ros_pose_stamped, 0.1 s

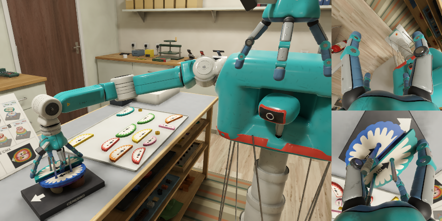R 434 -650 91, -1 0 -100, -28 -96 1, 49, tips 0 -31 122, 79 0 120, 0 31 122, -85 0 118. L 418 -19 477, 0 0 -100, 0 -100 0, 126, tips 0 73 123, 73 0 123, 0 -73 123, -73 0 123. Base. Camera 895 -16 550, -84 -41 -35, -44 90 1
right_pose: {position: {x: 0.4337, y: -0.6504, z: 0.0911}, orientation: {x: 0.990, y: -0.142, z: -0.003, w: 0.002}}
right_gripper: {position: 0.0490}
right_thumb: {thumb_x: 0.0000, thumb_y: -0.0315, thumb_z: 0.1219}
right_index: {index_x: 0.0792, index_y: 0.0000, index_z: 0.1200}
right_middle: {middle_x: 0.0000, middle_y: 0.0309, middle_z: 0.1217}
right_ring: {ring_x: -0.0846, ring_y: 0.0000, ring_z: 0.1178}
left_pose: {position: {x: 0.4184, y: -0.0187, z: 0.4769}, orientation: {x: 1.000, y: 0.000, z: 0.000, w: 0.002}}
left_gripper: {position: 0.1261}
left_thumb: {thumb_x: 0.0000, thumb_y: 0.0727, thumb_z: 0.1231}
left_index: {index_x: 0.0728, index_y: 0.0000, index_z: 0.1231}
left_middle: {middle_x: 0.0000, middle_y: -0.0728, middle_z: 0.1231}
left_ring: {ring_x: -0.0728, ring_y: 0.0000, ring_z: 0.1231}
base: {forward: 0.0000, left: 0.0000, turn_left: 0.000}

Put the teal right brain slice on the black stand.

right_pose: {position: {x: 0.4340, y: -0.6499, z: 0.0911}, orientation: {x: 0.990, y: -0.142, z: -0.002, w: 0.003}}
right_gripper: {position: 0.0476}
right_thumb: {thumb_x: 0.0000, thumb_y: -0.0330, thumb_z: 0.1219}
right_index: {index_x: 0.0792, index_y: 0.0000, index_z: 0.1201}
right_middle: {middle_x: 0.0000, middle_y: 0.0324, middle_z: 0.1218}
right_ring: {ring_x: -0.0848, ring_y: 0.0000, ring_z: 0.1179}
left_pose: {position: {x: 0.4184, y: -0.0186, z: 0.4770}, orientation: {x: 1.000, y: 0.000, z: 0.000, w: 0.002}}
base: {forward: 0.0001, left: -0.0001, turn_left: 0.000}
